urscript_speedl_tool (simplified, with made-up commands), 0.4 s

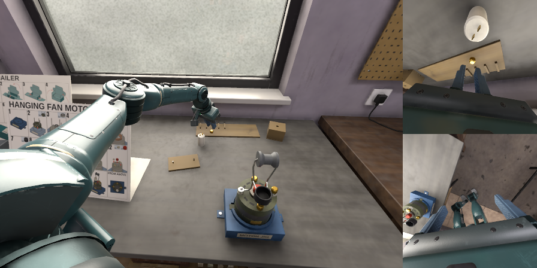R 396 242 37, 0 100 0, 57 0 -82, 110. L 45 466 672, 28 90 32, -75 0 66, 21. Base. Camera 526, 0 61 79, 100 0 0

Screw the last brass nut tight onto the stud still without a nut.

right: speedl(in_tool([0.000, 0.000, 0.000, 0.00, 0.00, 0.00]), a=5)
right: rq_move(0)
left: speedl(in_tool([0.000, 0.005, 0.007, -0.01, 0.00, -0.02]), a=5)
left: rq_move(205)
set_base([0.000, 0.000, 0.000])
